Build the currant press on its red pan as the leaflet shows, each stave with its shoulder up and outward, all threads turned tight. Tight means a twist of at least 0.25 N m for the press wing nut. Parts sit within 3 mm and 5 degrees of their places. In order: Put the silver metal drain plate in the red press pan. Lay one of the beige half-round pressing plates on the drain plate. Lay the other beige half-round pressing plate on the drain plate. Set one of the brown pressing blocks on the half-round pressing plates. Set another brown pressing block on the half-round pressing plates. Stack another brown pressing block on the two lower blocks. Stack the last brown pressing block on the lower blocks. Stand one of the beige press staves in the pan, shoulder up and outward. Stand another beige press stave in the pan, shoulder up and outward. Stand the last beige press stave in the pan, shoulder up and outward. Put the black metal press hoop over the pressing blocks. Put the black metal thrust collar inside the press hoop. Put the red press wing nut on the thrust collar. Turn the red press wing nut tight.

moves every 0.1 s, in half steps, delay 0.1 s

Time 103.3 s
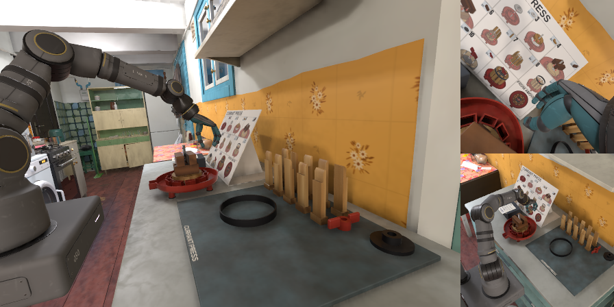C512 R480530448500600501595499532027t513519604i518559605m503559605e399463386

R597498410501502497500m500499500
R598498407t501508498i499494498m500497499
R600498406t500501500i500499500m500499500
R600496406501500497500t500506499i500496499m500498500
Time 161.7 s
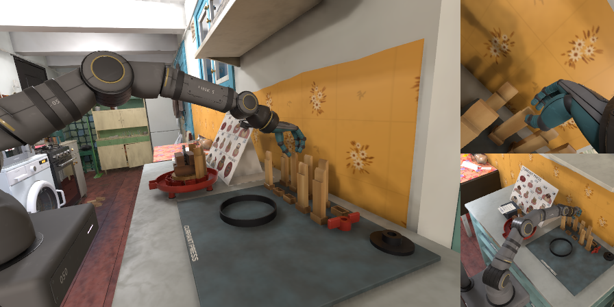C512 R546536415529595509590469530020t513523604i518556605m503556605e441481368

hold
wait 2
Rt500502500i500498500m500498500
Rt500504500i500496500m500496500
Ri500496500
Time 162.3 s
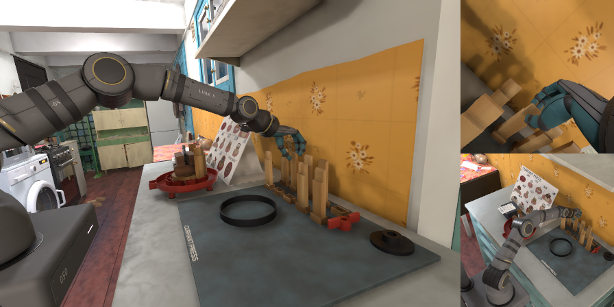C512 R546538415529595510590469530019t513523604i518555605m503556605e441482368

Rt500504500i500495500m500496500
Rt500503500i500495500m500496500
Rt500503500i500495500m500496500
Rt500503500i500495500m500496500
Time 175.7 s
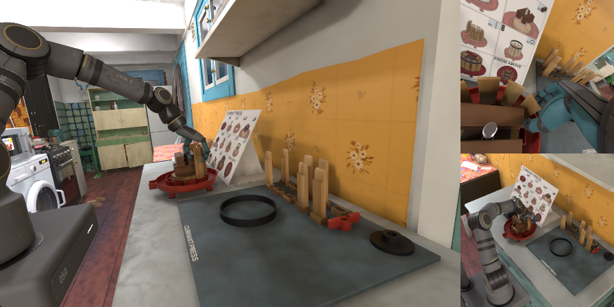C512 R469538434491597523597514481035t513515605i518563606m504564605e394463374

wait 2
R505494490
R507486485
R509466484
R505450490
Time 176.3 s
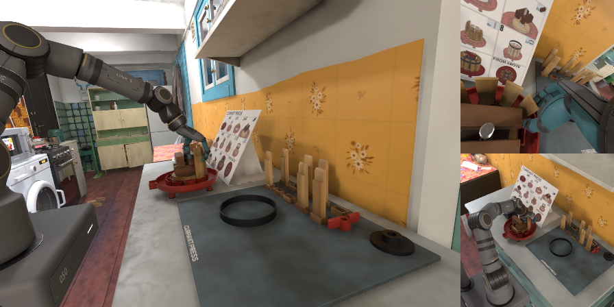C512 R470538433491597523597514481035t513515605i518563606m504564605e395462373

R503446497
R501456497
R501472497
hold
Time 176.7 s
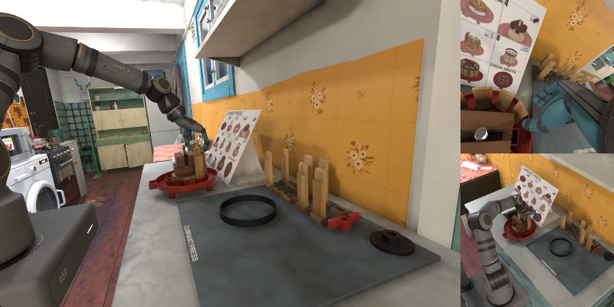C512 R470530432491597523597514481035t513515605i518563606m504564605e395459370

hold
hold
R502500499
R506498498500498500500t500504500i500496500m500497500
R516490492497496499500t500506500i500493500m500495500
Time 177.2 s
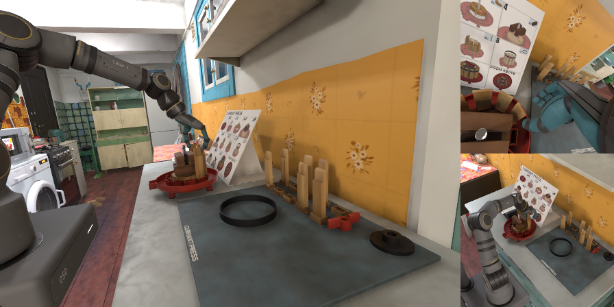C512 R470528432491597523597514481035t513515605i518563606m504564605e395459370

R534480483497494497500t500506500m500495500
R566474470494490494500t500505500i500495500m500495500
R594474460492484490500t500502499i500496499m500499500
R616482452491480486500t500506498i500495498m500498499
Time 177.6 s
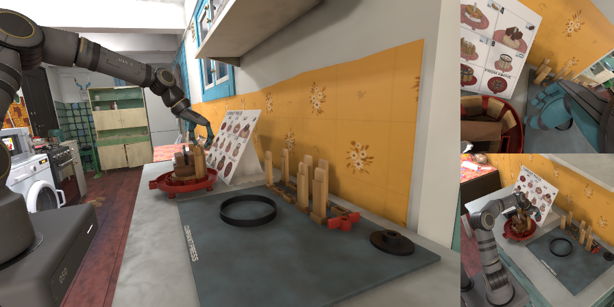C512 R477525429492598520598511484022t513522605i517556606m504558605e397459369

R628492447490478484500t500501500i500499500m500499500
R633498445489476483500t500503500i500498500m500498500
R635502445489476483500t501506499i500497499m500498500
R635504445491476482500t500499500i500502500m500499500
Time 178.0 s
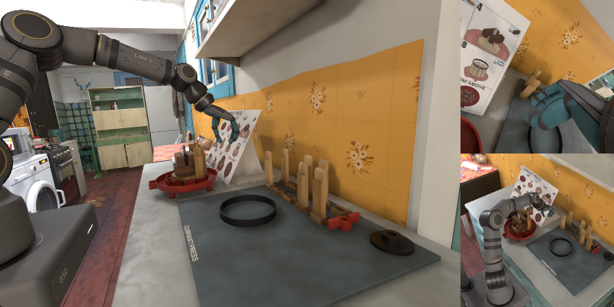C512 R498524421499599514600502497017t513525604i517553605m504556605e407460370

R635506445491476482500
R635506445493476481500
R633506445493476481500t500498501
R633506445495476481500
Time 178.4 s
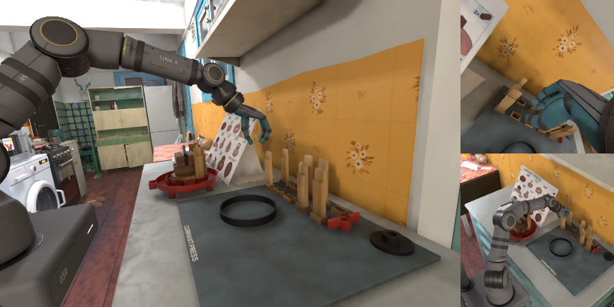C512 R521525412507599508599492511019t513524604i517555605m504556605e421464369

R633508445494476479500
R629512451495476481500
R619518459498478482500
R587530477499484485500
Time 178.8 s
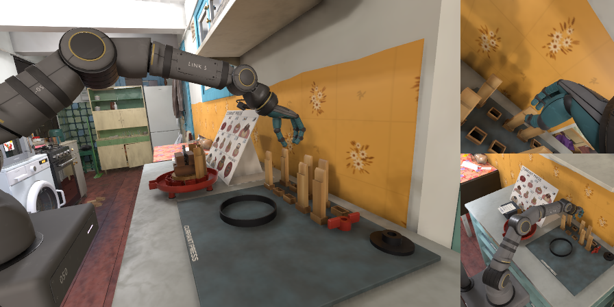C512 R543526403517598506595482525019t513523605i517555605m504556605e437472363

R554536491
R522528503501496496500
R508514504
hold
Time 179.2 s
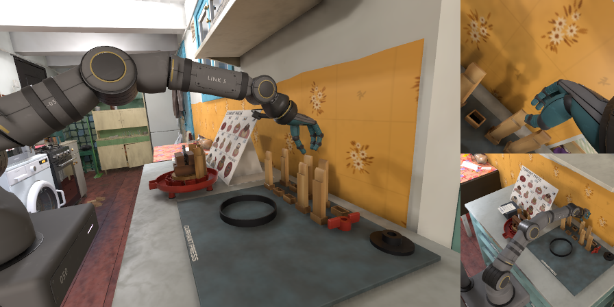C512 R553531401521598507593478531019t513523605i517556605m504556605e446481360

hold
R499500498
hold
R499506498
R498518501
R498530501
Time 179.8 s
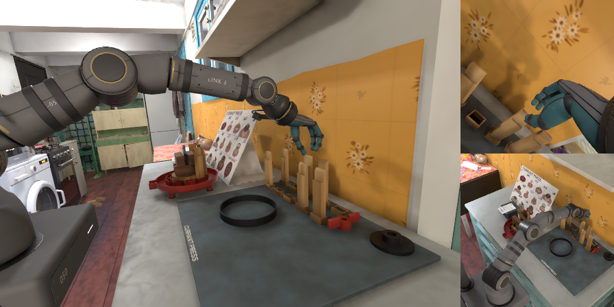C512 R553532401521597507592478531019t513523605i517556605m504556605e447482360

R498536501
R499532498
hold
hold
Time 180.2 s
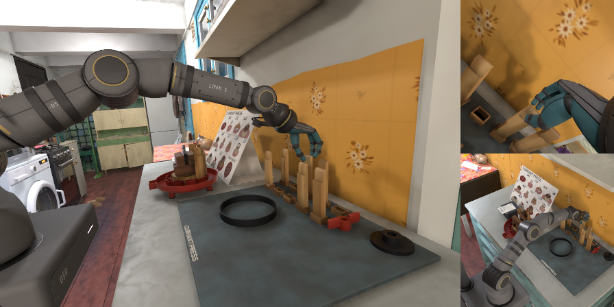C512 R552537402521597507592478531019t513523605i517556605m504556605e447483360

hold
hold
Rt500505500i500496500m500496500
hold
Rt500505500i500495500m500495500
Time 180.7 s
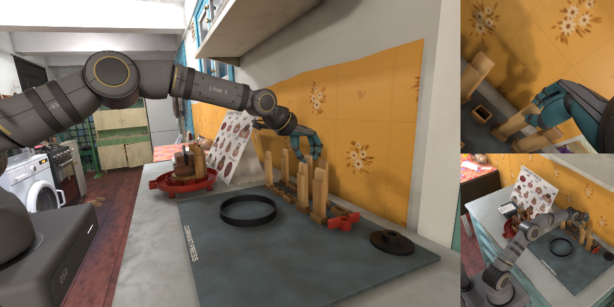C512 R552538401521597507592478531016t513525605i517554605m504554605e447483361

Rt500505500i500495500m500495500
Rt500505500i500495500m500495500
Rt500505500i500495500m500495500
Rt500500499m499500500
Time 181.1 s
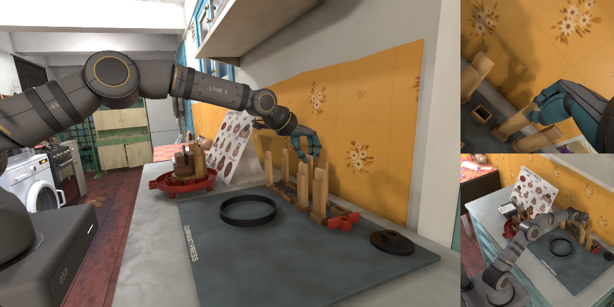C512 R552538401521597507592478531006t513530605i518549606m504549605e447483361

Rt501511496i500493497m500497498
Rt502522490i499487494m500494496
Rt504530485i499483491m501491495
R495498498
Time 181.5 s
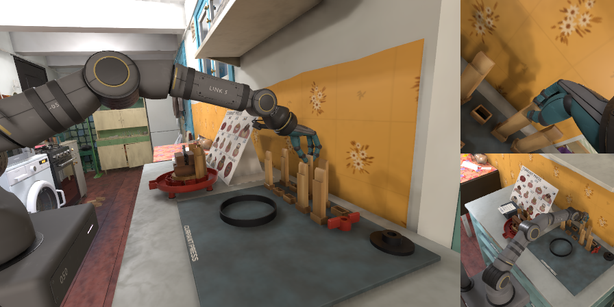C512 R552538401521597507593478531003t513532604i517547605m503548605e447483361

R485498493t504527486
R473496491t503526487i500482491m500491496
R466492489
R469486490
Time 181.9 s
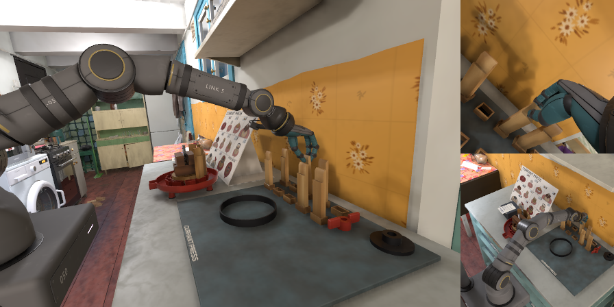C512 R550538400521597507592478531002t513533604i517547605m504548605e445480360

R475476490500500500500
R485466493
R490458495
R495462498
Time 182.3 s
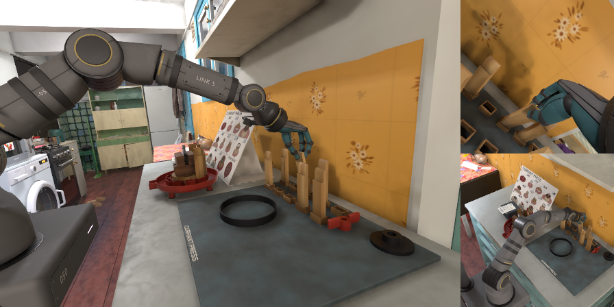C512 R546534399522597507592477531002t513532604i519546605m503547605e441474360

R497476497
R499488498
hold
hold
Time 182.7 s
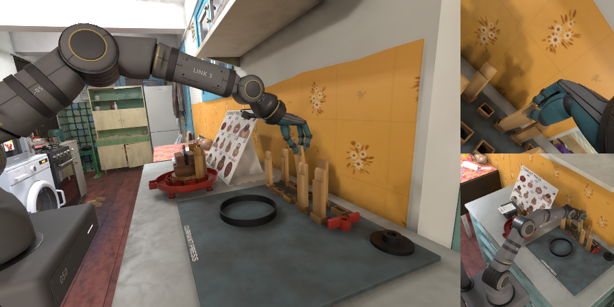C512 R545530399522597507592477531002t513532604i519546605m503547605e440472359

hold
R492484501500498500500t503523489i498487494m501493496
R481470505497492499500t503519491i498489495m500494497
R450454516497480499500t502517493i498491496m500495498
R423454523494466500500t502515494i498492497m500496498
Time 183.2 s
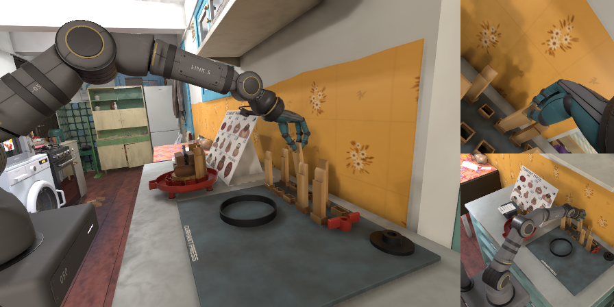C512 R543527400522597507592477533002t513532604i519546605m504548604e439471359

R396464529493450498500t502514495i499493497
R378478533490440497500t502513495
R368492535490434495500t502512496m500497499e454444432
R367498537490432495500i499493498
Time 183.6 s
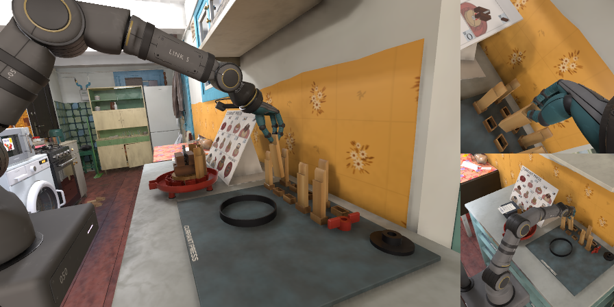C512 R526522405521597509579478558003t513531604i518547605m504548604e432460350

R367504537490432495500t501511496i499494498
R369504537492432495500
R368506535494430494500
R368506535493430492500
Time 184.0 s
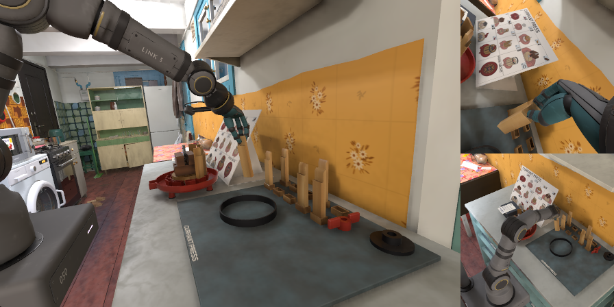C512 R504522411521597511550480584003t513532604i517548605m503548605e425453340

R370506534495430491500
R371506536495432491500t501510497
R371506536497432492500
R370506534497432492500
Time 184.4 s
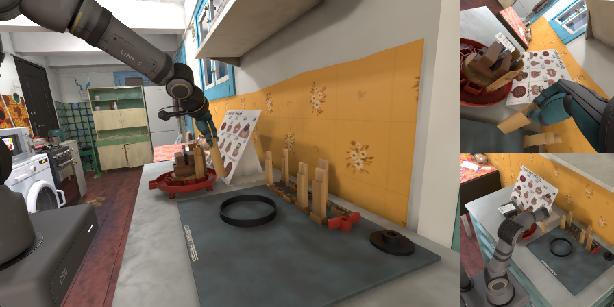C512 R482524418522596516512481598003t513531604i517548605m503548605e421451335

R376506532499434492500
R386506531499440492500
R412512527500454494500
R442516523501470497500
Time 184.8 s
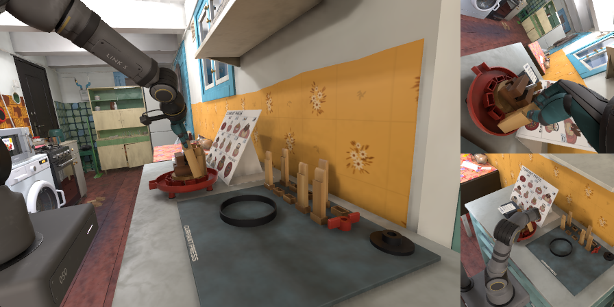C512 R461525423520595522474483595003t513531604i517548605m503548605e417449334

R471514515
hold
hold
hold
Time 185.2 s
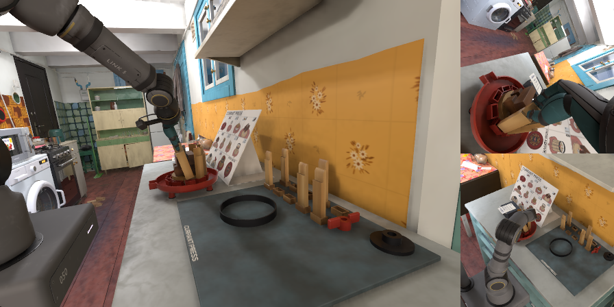C512 R456527426519595525466483592003t513531604i517548605m503548605e418450335

hold
R500500500501496497500
R499500503501494496500
R499506503501494496500t500510496
R499510503501496497500
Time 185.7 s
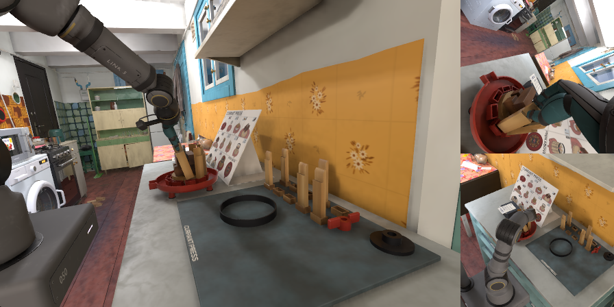C512 R455527426520595525463483591003t513531604i517548605m503548605e419450335

R500514500
R499512498
R497506499498500501500
R496500501495500504500
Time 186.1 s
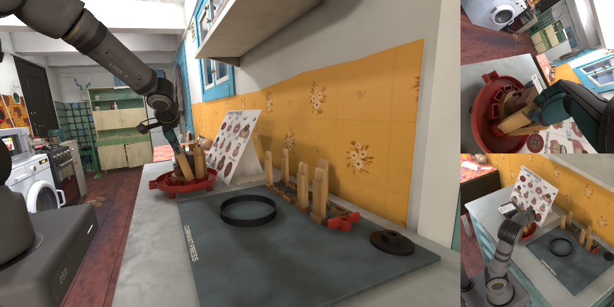C512 R455529427520594526462483591003t513531604i517547605m503548605e420451335

R501496504491500510500
R509494507490500519500
R520494510488500526500
R527496509489498527500
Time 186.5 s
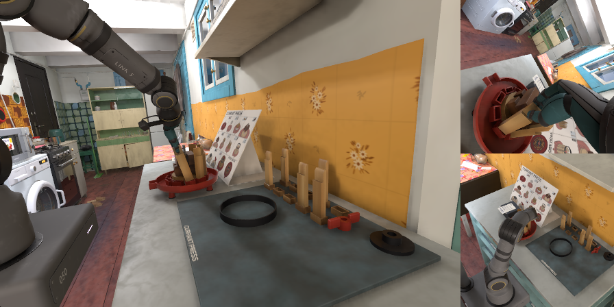C512 R455529428514597521463485592003t513531604i517547605m503548605e422451336

R529498511487498528500
R529500511488500526500
R525500510489500521500
R518502508493500515500
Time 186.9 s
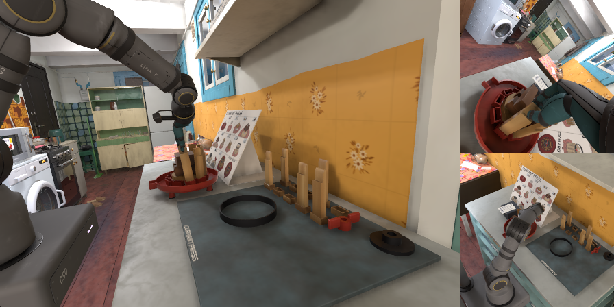C512 R459529429498599514465486593003t513531604i517547605m503548605e430456340

R510502505
hold
R502500499
hold
